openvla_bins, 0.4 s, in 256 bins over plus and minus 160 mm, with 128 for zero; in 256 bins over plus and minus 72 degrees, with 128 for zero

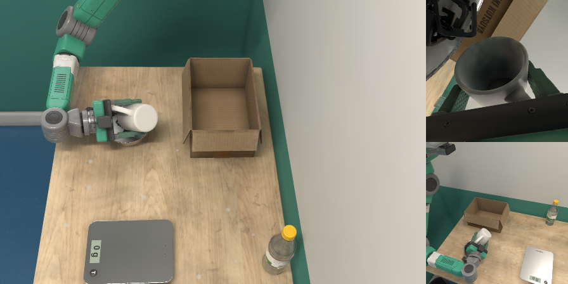R -209 -70 1300, 96 -12 25, -7 -98 -18, 77. Camera 1163, 6 -55 -83

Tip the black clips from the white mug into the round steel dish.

121 117 131 104 135 120 155
